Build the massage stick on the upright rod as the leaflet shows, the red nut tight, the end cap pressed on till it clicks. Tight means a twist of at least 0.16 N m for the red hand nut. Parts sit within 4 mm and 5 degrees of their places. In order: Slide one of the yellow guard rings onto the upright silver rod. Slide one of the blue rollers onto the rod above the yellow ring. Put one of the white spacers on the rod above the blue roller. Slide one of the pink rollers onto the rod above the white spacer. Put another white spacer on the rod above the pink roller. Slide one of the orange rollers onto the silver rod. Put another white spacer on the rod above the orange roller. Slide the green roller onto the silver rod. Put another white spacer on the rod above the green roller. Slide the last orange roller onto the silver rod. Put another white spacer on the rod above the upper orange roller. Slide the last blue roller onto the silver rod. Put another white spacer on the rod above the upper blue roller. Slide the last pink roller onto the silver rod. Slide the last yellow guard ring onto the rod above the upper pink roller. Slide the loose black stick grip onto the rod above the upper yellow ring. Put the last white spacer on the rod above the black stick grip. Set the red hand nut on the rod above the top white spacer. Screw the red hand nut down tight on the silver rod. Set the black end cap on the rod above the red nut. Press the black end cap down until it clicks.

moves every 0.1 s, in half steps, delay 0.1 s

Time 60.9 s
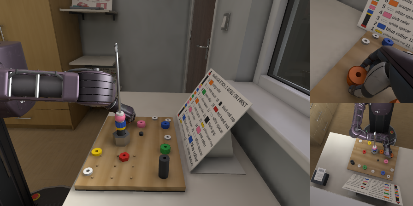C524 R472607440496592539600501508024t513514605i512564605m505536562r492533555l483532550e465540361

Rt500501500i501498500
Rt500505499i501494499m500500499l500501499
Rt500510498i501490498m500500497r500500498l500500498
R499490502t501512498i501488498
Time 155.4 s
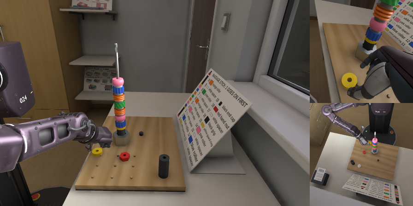C524 R455600381472592528571500571031t513509605i512569605m505536562r492534556l482533550e434536292

R494536513t500508500i501492500m500500498r500500498l500500498
R491542516t500502500i500498500m499500500r500500499l501500500
R491534513t500507499i500494499m500500499r500500498l501500499
R491522509t500504500i500495500m500500501r500500501l500500501
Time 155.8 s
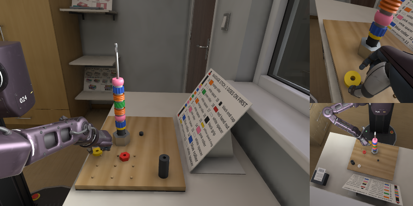C524 R454605382472592528571500571023t513514605i513564605m505536561r492534555l482533549e436539293

R495512504i500495500
Rt500503500i500496500
Ri500498499
Rt500507499i501494499m500500498r500500498l501500498
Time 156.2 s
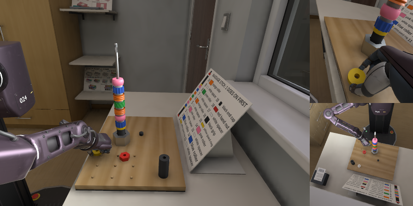C524 R453608383472592528571500571019t513517605i513561605m505536562r492533555l482533550e437541294

Rm500500497
Rt500508499i501493499r500500497
R500496503m500500497l500500498
R500480503i500493499m500500497r500500498l500500498
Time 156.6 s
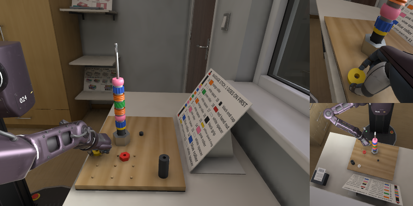C524 R453608383472592528571500571018t513517604i513560605m505536559r492533553l482533548e437541294

R503458502500502500500t500505499i500495499r500500498
R510430497503506502500t500504499i500496499m500500498l500501498
R515406493505508503500r500501499l500501499
R517392493505510503500e473446483
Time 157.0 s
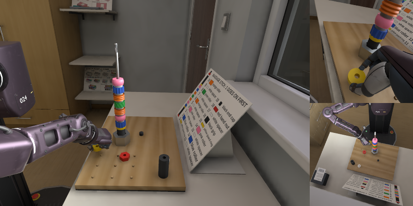C524 R454601383472592529572500570018t513518604i513560605m505536557r492533551l482533546e435538293

R520388492504510505500m500500501e475448487
R522384493502510504500
R521384495502510501500t500506499i501495499
R518384495500508500500i501494499
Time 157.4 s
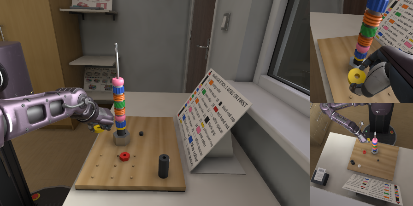C524 R458579381472590533576500564018t513518604i513560605m505536557r492534551l482534545e430528289

R514384498498508499500t500507499m500501499r500501499
R510384503495508497500t501508499i501493499l500500499e495452507
R504384508492508494500m500501498r500501498e501442516
R499382512492508494500t500506499i500494499e504438522
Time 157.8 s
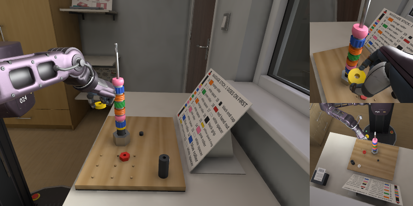C524 R461556380475591534580500560018t513518604i513560605m505537556r492535550l482534545e428520289

R496384517493508495500t500505499e504440525
R497384522497510498500t500506499e506440529
R504388530500510500500t501505499e509438536
R521396537502510501500t501504500i501496500m500499501r500500501
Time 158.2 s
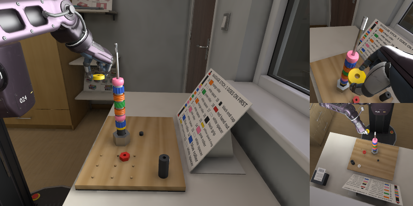C524 R461533383480593531584500555018t513518604i512560605m505538555r492535549l482534544e429508294

R540408543503508502500l500500501
R555428546t500504499m500499502
R560448543502502501500r500500501
R551468531t500505499i501495499
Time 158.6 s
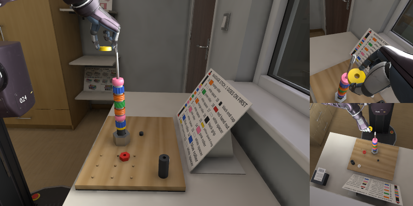C524 R468515390480592533586500551018t513518605i513560606m505537556r492535550l482534545e434497304

R535482523t500507499i501493499
R516492512m500501499
Rt500505499i500495499
hold
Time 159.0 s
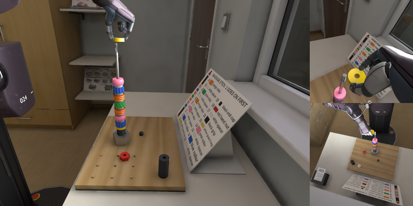C524 R476510395480592533586501550017t513518604i513560606m505537557r492535550l482534545e438495311

Rm500500501
hold
R493500510502502501500
R484500523506502502500e496492502
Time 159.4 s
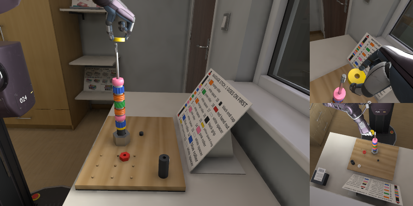C524 R476510395480592534587500550018t513518604i513560605m505537557r492535550l482534545e438495311

R479504529508500503500
R482508526
R488512516
R494516508
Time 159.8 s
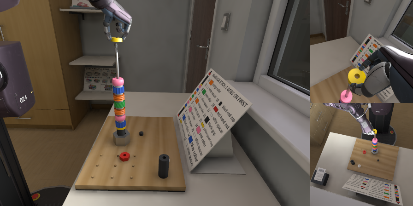C524 R473511399479590537587500550018t513518604i513560605m505537557r492535550l482534545e438494312

R498528503
R499546502
R499568502
R499588502e505528482
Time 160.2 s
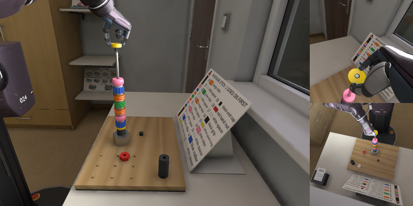C524 R472517400479590537587500550018t513518604i513560605m505537557r492535550l482534545e439496311

R499594502e506530485
R497590500e508530486
R496570502e509524491
R499550502
